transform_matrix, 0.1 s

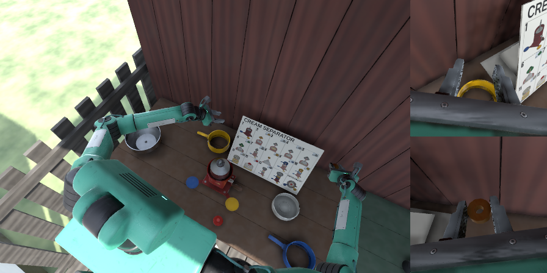R 791 -487 174, 77 26 -58, 31 -95 -1, 32. L 737 133 230, 62 -54 -57, -66 -75 0, 43. Base. Camera 66 -189 1227, 45 28 -85, 51 -86 -2
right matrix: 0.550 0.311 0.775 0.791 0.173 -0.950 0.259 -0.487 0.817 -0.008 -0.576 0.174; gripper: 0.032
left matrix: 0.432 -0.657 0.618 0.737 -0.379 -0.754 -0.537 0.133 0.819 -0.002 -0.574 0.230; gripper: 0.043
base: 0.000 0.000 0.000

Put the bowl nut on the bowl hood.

right matrix: 0.535 0.372 0.759 0.788 0.210 -0.928 0.307 -0.480 0.818 -0.005 -0.575 0.229; gripper: 0.000
left matrix: 0.432 -0.657 0.618 0.737 -0.379 -0.754 -0.537 0.133 0.818 -0.002 -0.575 0.231
